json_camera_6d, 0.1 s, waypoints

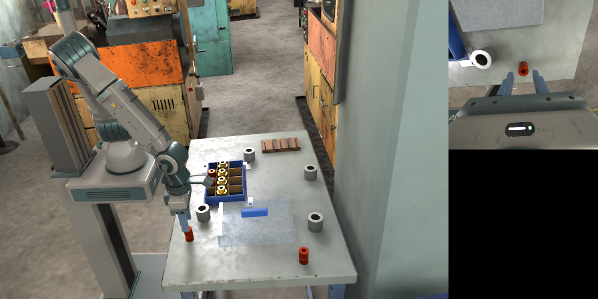R -112 212 1072, 11 85 52, -2 52 -85, 40. Base. Camera 796, -11 -85 -52
{"arm": {"position": [-0.112, 0.212, 1.072], "rotation": [0.993, -0.083, -0.078, -0.023, 0.523, -0.852], "gripper": 0.040}, "base": [0.000, 0.000, 0.000]}

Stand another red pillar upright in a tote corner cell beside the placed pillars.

{"arm": {"position": [-0.109, 0.234, 1.086], "rotation": [0.994, -0.078, -0.083, -0.029, 0.529, -0.848], "gripper": 0.040}, "base": [0.000, 0.000, -0.001]}
